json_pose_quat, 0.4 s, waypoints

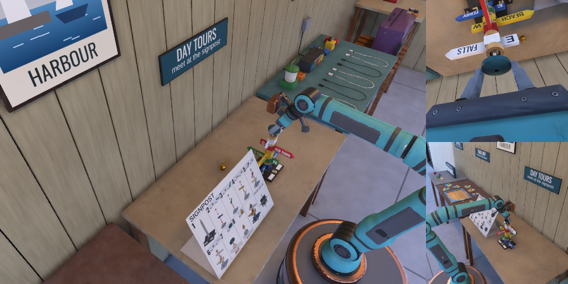R 536 -19 277, 48 2 -87, -3 100 0, 54. Base. Camera 117 986 1203, 43 -57 -70, -79 -62 2
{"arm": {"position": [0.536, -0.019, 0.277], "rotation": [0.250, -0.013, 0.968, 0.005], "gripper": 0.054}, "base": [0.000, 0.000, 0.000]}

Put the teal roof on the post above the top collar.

{"arm": {"position": [0.536, -0.019, 0.274], "rotation": [0.246, -0.013, 0.969, 0.001], "gripper": 0.044}}
